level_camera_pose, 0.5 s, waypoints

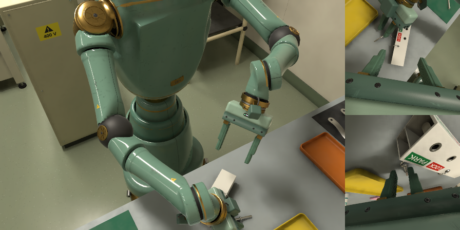R 166 780 330, 55 81 17, -29 -1 96, 24. L 158 653 457, -31 82 -49, -86 -1 52, 70. Camera 1645, 0 75 67, 100 0 0
R541695332555581517471499596024 L540663364469582451414499552070

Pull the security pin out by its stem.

R532672329 L539663364
